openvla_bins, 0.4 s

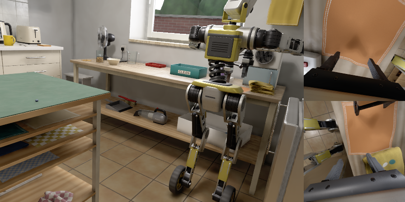R 662 -185 1636, -9 96 28, 53 -19 83, 70. L 589 -151 1798, -8 96 28, -53 19 -82, 85. Base. Camera 1121, 8 -96 -28

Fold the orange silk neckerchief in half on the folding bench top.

128 128 128 128 128 128 163 129 132 129 128 128 128 197 128 128 128
